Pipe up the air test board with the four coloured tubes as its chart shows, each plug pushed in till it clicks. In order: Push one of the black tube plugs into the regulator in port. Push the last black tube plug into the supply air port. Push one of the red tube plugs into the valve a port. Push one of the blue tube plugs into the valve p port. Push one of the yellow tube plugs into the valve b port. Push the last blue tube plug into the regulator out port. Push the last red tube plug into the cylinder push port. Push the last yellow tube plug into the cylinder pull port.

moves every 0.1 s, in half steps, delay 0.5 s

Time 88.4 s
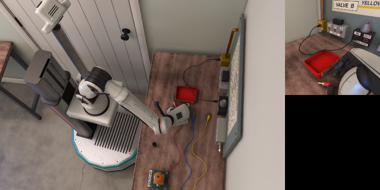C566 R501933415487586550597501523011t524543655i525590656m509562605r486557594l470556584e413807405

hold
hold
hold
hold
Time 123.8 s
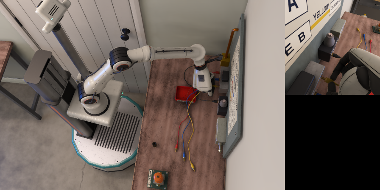C566 R557917437538591517486524404000t524550654i526578657m509564588r485561579l468559572e436820437

R505496497t504519490i504482489
R508496498i502481488
R509494500i501480487
R505498497i503481488
hold
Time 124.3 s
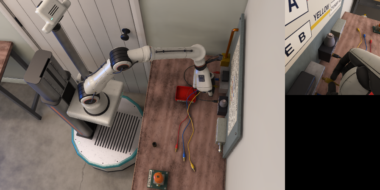C566 R557917437539591517486524404000t524551654i527578657m509564589r485561579l468559572e436821437

hold
R502496499
hold
hold
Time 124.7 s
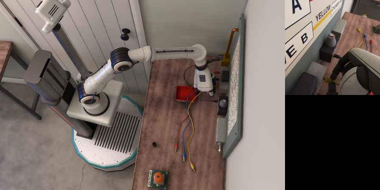C566 R559917436538591517486524404000t524551654i526578657m509564589r485561579l468559572e437821437

Rt505518491
R502496499t502509496i501491495
Rt500499500i500499500l500500501
Ri500501500l500500501
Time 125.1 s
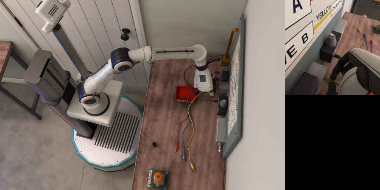C566 R559917436539591517486524404000t524551654i527578657m509564589r485561579l468559572e437822437

Rt500498500i500502500l501500500
Rt500498500i500503500l501500500
Rt500496500i500504500
Rt501495500i499508499m500498506r500499502l500500503
Rt501498500i499506499m500497510r501497509l501497507
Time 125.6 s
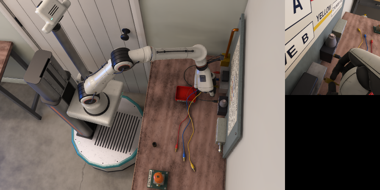C566 R559917436539591517486524404000t524550654i527579658m509564589r485561579l468559573e437822437

Rt500501500i498503499m500497511r500498506l501498505
Rt500502500i499500500m500500509r500498509l502498507
R493498499499500498500m500501506r500499507l501499506
R487500501500500496500m500501503
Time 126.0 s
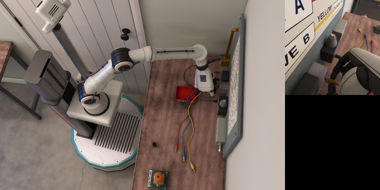C566 R559917436539591517486524404005t524546654i527583657m509563590r485561579l468559573e438822437

R483502502500502496500m500501502
R480502502500502496500r500499502l501500501
R485500502500502496500
Rm500500501
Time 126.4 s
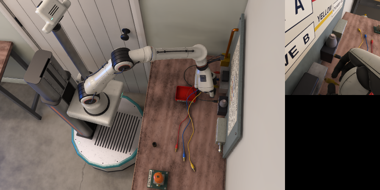C566 R559917436539591517486524404005t524547654i525587657m509561603r486558590l469556582e437821437

hold
hold
hold
Rt500505500i500495500
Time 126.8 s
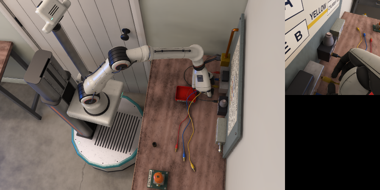C566 R556918437543589516486524404006t524547654i525587657m509562605r486557594l470556584e434819437

hold
Ri500495500
Rt500503500i500495500
Ri501495500
Rt500503500i501495500
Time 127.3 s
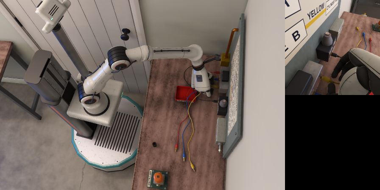C566 R556918437543589516486524404005t524547654i525587657m509562605r486557594l470556584e434819437

Rt500498500i501495500
Rt501503498i501496498m500500499r500500499
Rt502511494i502490493m500500496r500501496l500500497
Rt503519490i503485489m500499495r500500496l501500496
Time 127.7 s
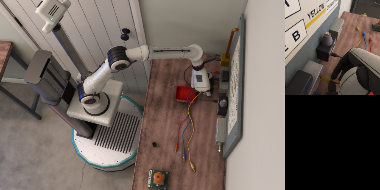C566 R556918437543589516486524404000t524552655i526580657m509562605r486557594l470556584e434819437

Rt503520489i503483488m500500495r500500496
Rt503521489i503482489m500500495r500500496l501501496
R502498499m500500495r500500496
R507496501i503482489m500500496r500501496l501501497
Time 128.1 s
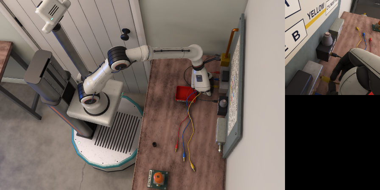C566 R556918437543589516486524404000t524552655i527577657m509562604r486557593l470556584e434819437

R513494502m500500496r500501496l500501497
R515494503m500500496r500501496l500501497
R516496500m500500496r500501496l500501497
R518494499
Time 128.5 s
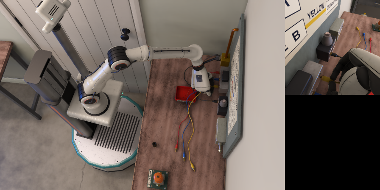C566 R556918437542589516486524404000t524554654i528576656m509562598r486557588l470556579e434819437

R515496498m500502498r499501497l500501498
R516494500
Rm500502498r499502498l500501498
hold
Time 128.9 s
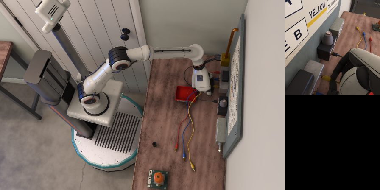C566 R557918438543589516485524404000t523555654i526576656m509562592r486558583l470558575e436820437

R511494499
R503494496
R498494496
R494494494
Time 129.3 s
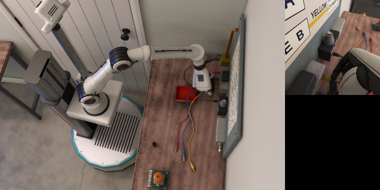C566 R558918437542589516484524404000t522555654i526577656m509564590r486559580l469559573e436821438

R494494494
hold
hold
Rt504518490r500501500
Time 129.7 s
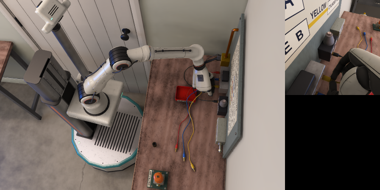C566 R557918437543589516485524404000t523555654i526576656m509564589r486560579l469559572e435820437

Rt503511494i502490494m500500503r500499502l501499502
Rt502498498i500504498m500497509r500499505l501498504
Rt501489500i498513500m500498511r500499509l501497511
R496496497t501488501i498514501r500498507l501498507
Rm499500504r500499504l500499504
Rt500497501m499500503r500500503l500500503
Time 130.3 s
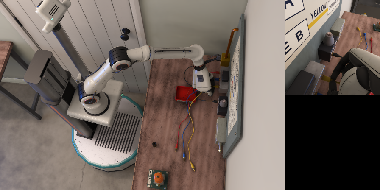C566 R557918437542589516486524404000t523555654i526576656m509564589r486560579l469559572e435820437

Ri500501500m500500503r500500503
Ri500499500m500500503r500500503
Ri500499500m500500503r500500503l501499502
R495494498m500500503r500499502
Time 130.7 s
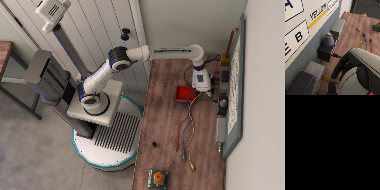C566 R557917437543589516486524404009t524544655i525589656m509562600r486558588l470556581e435819437

R487480498r500499502
R477466492
R467458473499504498500
R458462453497512499500
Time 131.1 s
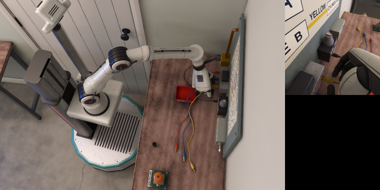C566 R557918437543589516486524404011t524543655i525590657m509561603r486558592l469556584e435819437

R457470439496524500500
R457478430496532500500
R459488426494536501500
R459492426494538501500
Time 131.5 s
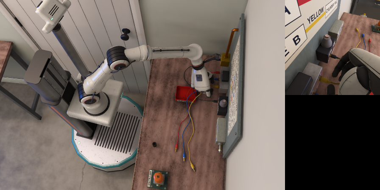C566 R554913436543589516486524404011t524543655i525590657m509561605r486557594l470555585e430815435

R460496428491538500500
R463500429491538500500
R464504431492538502500
R465506433493538504500
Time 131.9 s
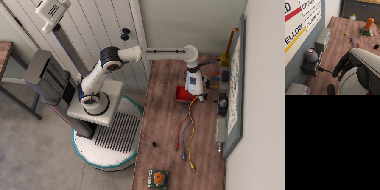C566 R545907421546589505468522408011t524543655i525590657m509561605r486557594l470555585e425812432

R466508434493538504500
R468510433492538502500
R468512433492538502500
R468514433493538504500
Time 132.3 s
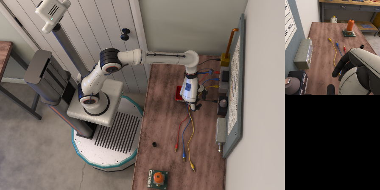C566 R537907405545589487443517419011t524543655i525590657m509561605r486557594l470555585e427812430

R469516435496536505500
R469518435496536505500
R469520435494538506500
R471522436494536506500
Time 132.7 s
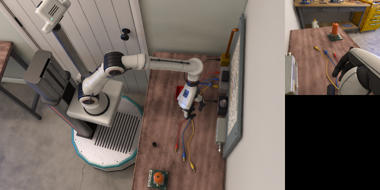C566 R528909388536588469421512440011t524543655i525590657m509561605r486557594l470555585e432816426

R471524436494536506500
R469526435494536506500
R472530438496536505500
R475532443496534505500
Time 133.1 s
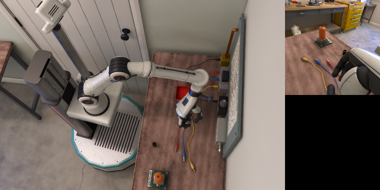C566 R522912375524588459408508461011t524543655i525590657m509561605r486557594l470555585e439822421

R481532453497528504500
R484530463497522504500
R489526472499514503500
R494522481498506501500
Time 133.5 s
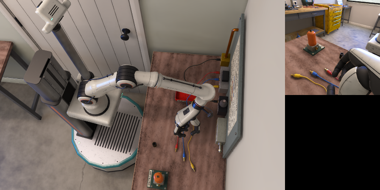C566 R515918360508587451401502488011t524543655i525590657m509561605r486557594l470555585e447831413

R497512490
hold
hold
hold
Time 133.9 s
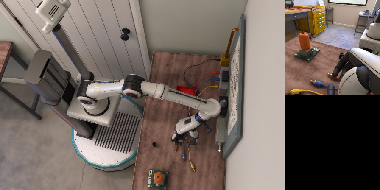C566 R510925350495586450400499509011t524543655i525590657m509561605r486557594l470555585e452841406

hold
hold
R498498501
hold
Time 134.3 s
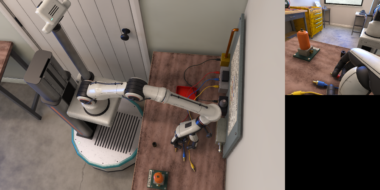C566 R510928348494586449401499510011t524543655i525590657m509561605r486557594l470555585e452842405

hold
R499500498
R498506483500502500500
R494514469500504500500
R494522460500506500500
R494528460499506498500
R494528473
R497524490
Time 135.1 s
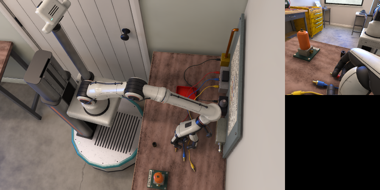C566 R510928348494586449401499510011t524543655i525590657m509561605r486557594l470555585e453843405

R499512498
R498504501
hold
Rm500501500r500501500
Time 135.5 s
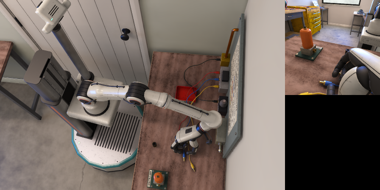C566 R509933340491586449401499515011t524543655i525590657m509561605r486557594l470555585e454848400

Rt500503500i500497500
Rt500505500i501495500
Ri501495500
Rt500504500i501495500
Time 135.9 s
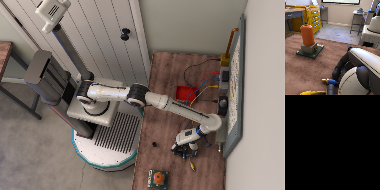C566 R509936339492586449401499514011t524543655i525590657m509561605r486557594l470555585e455849400

Ri501495500
Rt500502500i500495500
Rt500503500i500495500
Rt499504500i500495500
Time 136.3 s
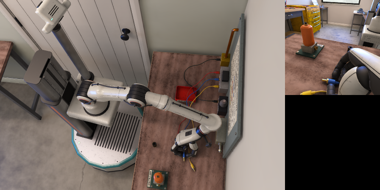C566 R509936339492586449401499514006t525547655i525587657m509562605r486557594l470555585e455849400

Rt500500499i500499499
Rt501508496i502492496m500500498r500500498l500501498
Rt502515492i503485491m500499495r500500496l501500496
Rt503521489i504480488r500500496l501501496
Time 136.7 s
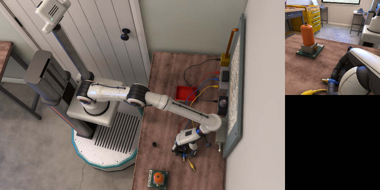C566 R509936339492586449401499514001t525549655i526581657m509562605r486557594l470555585e455849400

R498498501i503481489m500500495r500500496l501501496
R499482503t502519490i504483490m500500495r500500496l501501496
R500464504500498500500t501515493i502487493r500500496
R503458514501488497500t500511495i502490495m500500496r500501496l500501497
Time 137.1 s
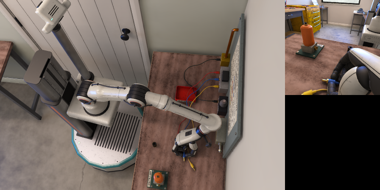C566 R509936339492586449401499514000t525551655i527579656m509562604r486557593l470556584e455849400

R506464527502478495500t501510496i502491496m500500496r500501496l500501497
R510472538502470495500t501511495i502490495m500500496r499501496l500501497
R514476545503466496500t501513494i502488494m500500496r499501496l500501497
R515480551503466496500t501515492i502486492m500501497l500501497
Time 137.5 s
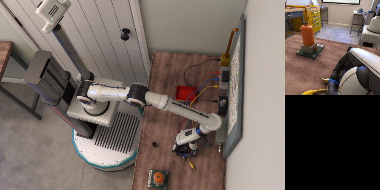C566 R509932340492586449401499514000t525551655i526578656m509561597r486557587l471557578e454847401

R516482553504464495500t501517491i503485491r500502498l500501498
R516484553504464495500t502519490i504483490m500502498
R516484550506464494500t502520489i504481488r500502499
R515486549506464494500
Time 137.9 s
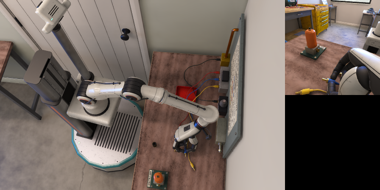C566 R512927346504586450400502495000t525551655i526578657m509561592r486558582l470558575e448834408

R516486550506464494500
R516486550505464497500
R515488549505464497500
R516488546507464496500
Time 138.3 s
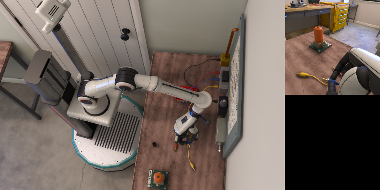C566 R518923359522587457407507465000t525551655i526578657m509564589r486560580l469559573e440823415

R517488548507464496500
R517488548506466499500
R517488548506464499500
R517488548508464498500
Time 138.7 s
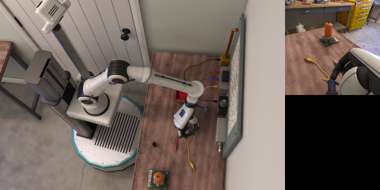C566 R522921370534588467418510444000t525551655i527578657m509564589r486561580l469559572e432816420

R518488549508464498500
R521488546506464499500
R521490546507464501500
R522490545507464501500
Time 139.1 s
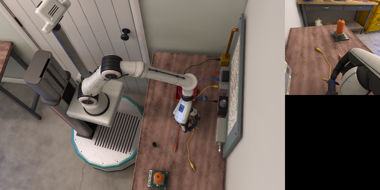C566 R527919381542589481436515424000t525551655i527578657m509564589r486561580l469559572e425811423

R522490540506466499500
R522492531506470499500
R521498521504476500500
R521502509503484501500
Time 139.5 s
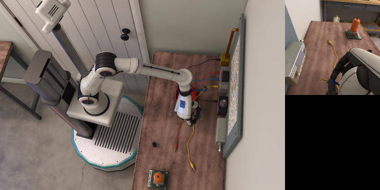C566 R532917393546589498459519411000t525551655i527578657m509564589r486561580l469559572e420808424

R522504502503490501500t502519490i503483489r499501499
R512500498t501514493i502487493m500501499r499501498l500501499
Rt501510495i501491495m500501498r499502498
R497498499m500500499r500501499
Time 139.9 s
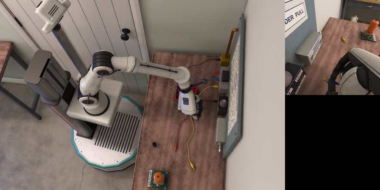C566 R537916402544589513482523404000t525551655i527578657m509564589r486561580l469559572e418807425

hold
Rm500500501
Rm500500501
R499496498
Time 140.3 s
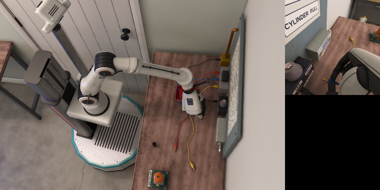C566 R541917403542589517488524404000t525551655i526578657m509565588r485561578l468560572e420808424

R514496497501504497500
R531496494501508497500
R536496494499510498500
R533496493499510498500t501512494i502489494r500500501l501499501
R525496495t501514493i502487493
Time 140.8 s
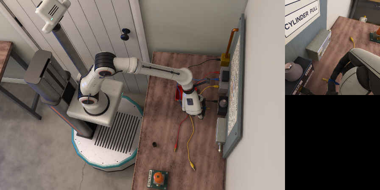C566 R541917403542589517488524404000t525551655i526578657m509564588r486562578l468560571e420808424

R516498496t502516492i503486492
R510498497499500498500t502515492
R508498498t501510495i502490495r499500499l500501499
R506496499i501491495
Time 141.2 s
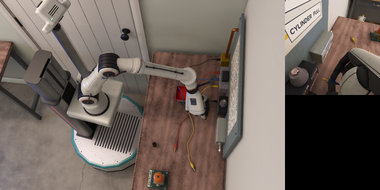C566 R548917402545588514482524405000t525551655i526578657m509564588r486562578l468560571e427812424

R505498497
Rl501499500
hold
Rt501511495i502490495
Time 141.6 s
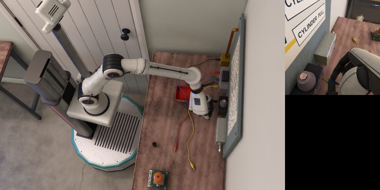C566 R552917402545588513481524405000t525551655i527578657m509564588r486561579l469559572e429814424

Rt501510495i502491495
Rt501512494i502489494
R506496499t502514493i503487493
R512496498t502516492i503486492
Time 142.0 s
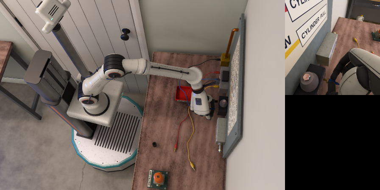C566 R553917401545588513481524405000t525551655i526578657m509564588r485561579l468560572e430814424

R514496497t502518491i503484490
R515496498t502519490i502482489
R518494499t504520490i502481488
R520496498
R520494498
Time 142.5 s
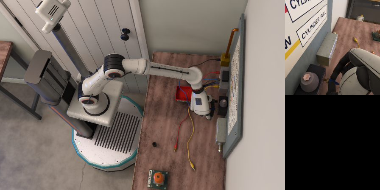C566 R554917401545588513481524405000t525551655i527578657m509564588r485561579l468559572e431815424

R517496498
hold
hold
R504496498
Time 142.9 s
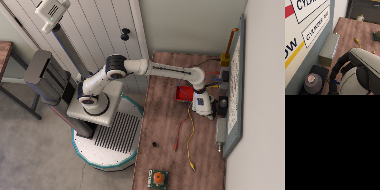C566 R556917401545588513481524405000t521552654i527579657m509564588r485561579l468559572e433817424

R497496499
R495498498
R492498498
hold
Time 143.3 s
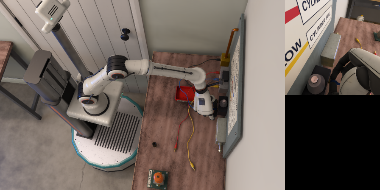C566 R557917401545588513481524405000t521552654i527579657m509564588r485561579l468559572e434817424

Rt504518491i502483489
Rt504520490i503481488
hold
Rt503520489
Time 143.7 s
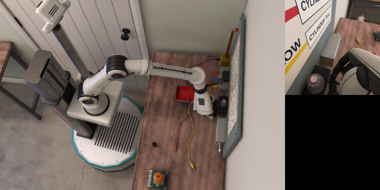C566 R557917401546588513481524405000t522552655i527578657m509564588r485561579l468559572e433816424

R497498499
R502498499
R504498498
R506496499t505518491i503482489
